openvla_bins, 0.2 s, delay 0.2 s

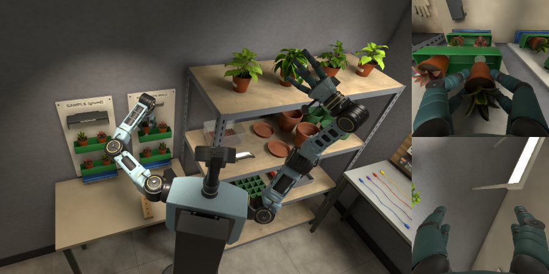R 281 -215 845, -65 -73 23, -15 -17 -97, 112, tips 19 -66 131, 19 66 131, -19 66 131, -19 -66 131. L -349 -68 1605, -20 54 82, -92 17 -34, 30, tips 18 22 130, 19 -24 131, -19 -26 131, -19 24 131. Base. Camera 1421, 11 -75 -66

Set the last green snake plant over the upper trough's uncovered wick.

128 128 128 128 128 128 255 128 128 128 128 128 128 128 128 128 128 128 128 127 135 135 128 128 128 33 128 128 128 128 128 128 128 128 128 128 128 128 128 128 128
